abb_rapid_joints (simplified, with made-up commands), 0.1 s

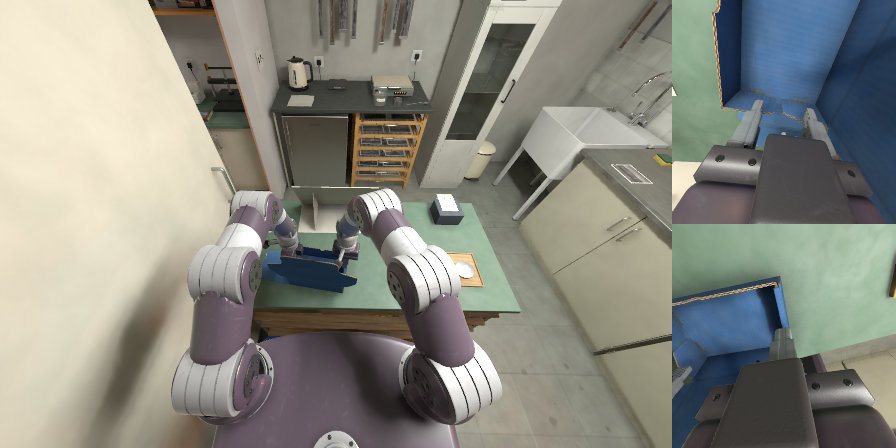R joints -20 58 23 74 2 27 28, 469 -37 967, -4 1 -100, -17 -98 0, 0. L joints -2 57 29 71 -1 23 -95, 489 171 948, -1 0 -100, -99 13 1, 58. Torso joints 924. Base. Head 0 52. Camera 18 0 1793, 62 0 -79, 0 -100 0
T_ROB_R: MoveAbsJ [-19.9,58.2,22.8,74.0,2.5,27.2,27.7], v10, fine, tool0;
T_ROB_R: g_MoveTo 0.0;
T_ROB_L: MoveAbsJ [-2.5,57.3,28.8,71.3,-0.6,23.2,-94.7], v10, fine, tool0;
T_ROB_L: g_MoveTo 57.6;
Set_torso [923.6];
Set_base [0.0,0.0,0.0];
Set_head [-0.1,51.7];

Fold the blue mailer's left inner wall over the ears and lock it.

T_ROB_R: MoveAbsJ [-20.6,60.1,22.4,72.3,2.5,27.4,28.4], v80, fine, tool0;
T_ROB_L: MoveAbsJ [-2.4,57.9,28.9,70.9,-0.1,23.0,-95.3], v30, fine, tool0;
T_ROB_L: g_MoveTo 58.9;
